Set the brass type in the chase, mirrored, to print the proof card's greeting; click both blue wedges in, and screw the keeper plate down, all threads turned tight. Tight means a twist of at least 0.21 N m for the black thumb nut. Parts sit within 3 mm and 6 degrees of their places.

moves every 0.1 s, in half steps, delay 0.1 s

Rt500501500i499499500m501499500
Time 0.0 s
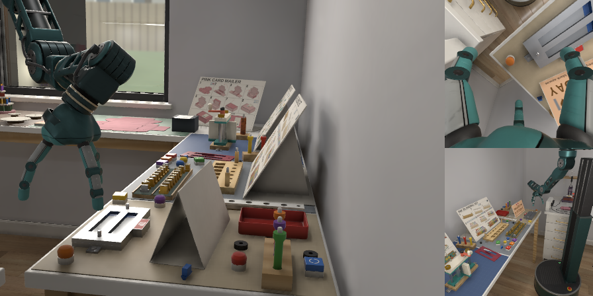C511 R431560442500600500596500527148t500416653i573542653m427542653e403503495

Rt500503500i495497501m505497501
Rt500522506i483490505m517490505
Rt500525507i483490505m517490505
Rt500525505i483490504m517490504
Rt500529501i483490502m517490502
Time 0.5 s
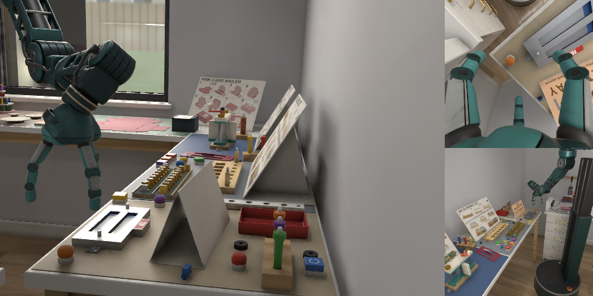C511 R431560442500600500596500527113t500437659i557533657m443533657e403503495

Rt500532497i483490501m517490501
Rt500532494i483490500m517490500
Rt500530489i483490498m517490498
Rt500529486i483490497m517490497
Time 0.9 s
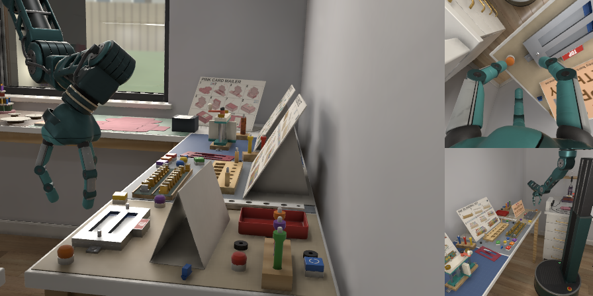C511 R431560442500600500596500527058t500475655i538522658m462522658e403503495

Rt500527484i486492497m514492497
Rt500524481i490494496m510494496
Rt500520481i493496496m507496496
Rt500517483
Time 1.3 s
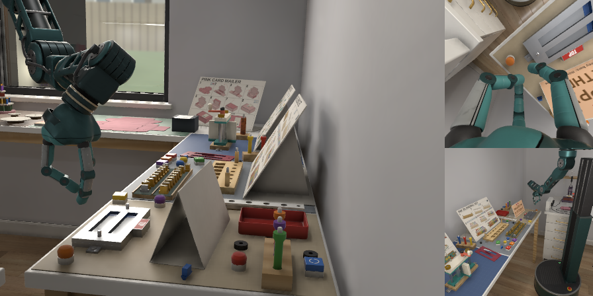C511 R431560442500600500596500527022t500510634i521512654m479512654e403503495

R499500502493502494500t500514482
R500502508481504485500t500512481
R500504516471506476500t500507488
R499504525465510470500t500502494
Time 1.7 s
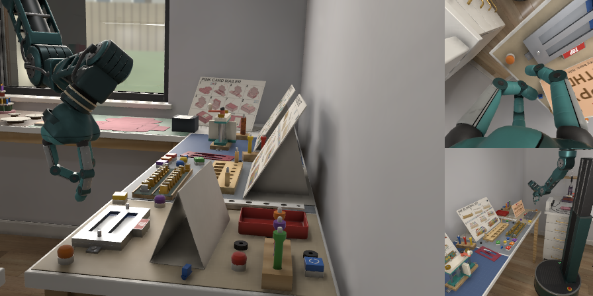C511 R431560443507599492597496525030t500528611i519511652m481511652e398510502

R501506542465520459500t500499497
R505510564474532451500t500499497
R508514583488542447500t500500496
R515516597503548445500t500500496
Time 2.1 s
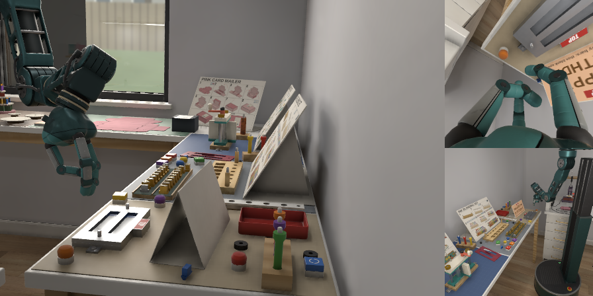C511 R433561452531589467595471512030t500528606i519511652m481511652e383521519

R516518608517552445500
R518518615527552447500
R518520617533552455500
R521520620538552461500
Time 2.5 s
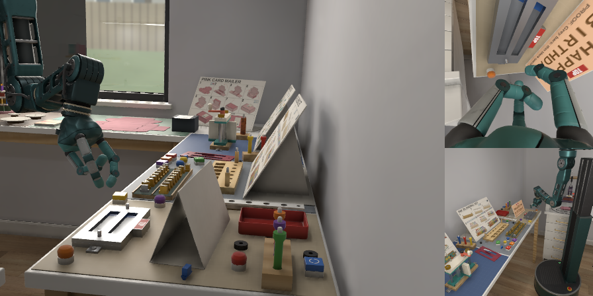C511 R437564475549578462575440474031t500528602i519511652m481511652e370525533

R523520622539556469500t500500501
R525520627543560481500
R527520628541564493500t500501502
R529520628538568504500
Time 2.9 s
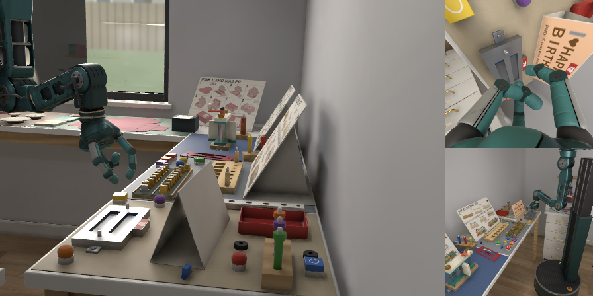C511 R441568500548579462543441432031t500528603i519511652m481511652e363526538

R528520624532570511500t500501502
R528518618522570516500t500501502
R523516604514564518500
R522514587506552516500t500500501
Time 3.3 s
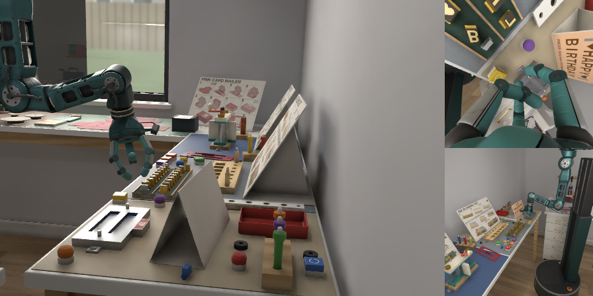C511 R445572525520589459507457410032t500530606i519511652m481511652e372525537

R516516562502538515500
R511520536503524513500
R505520518503514513500
R502518507501506511500
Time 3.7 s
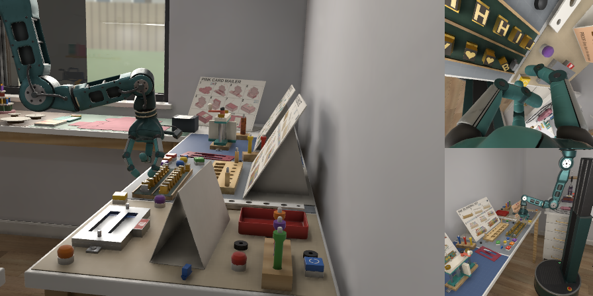C511 R447576536500591458489458410031t500530607i519511652m481511652e381524539

R502512501500502508500
hold
hold
hold
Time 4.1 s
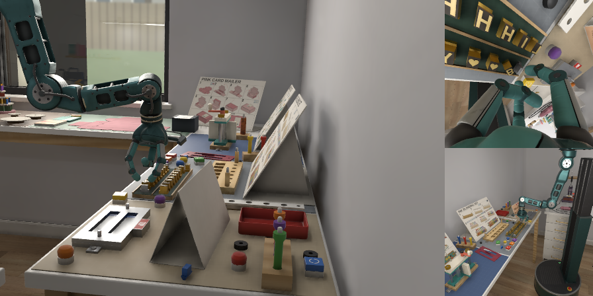C511 R448578536495590458489457410031t500530607i519511652m481511652e383523539

hold
hold
R500512500
R500524500
R500526500
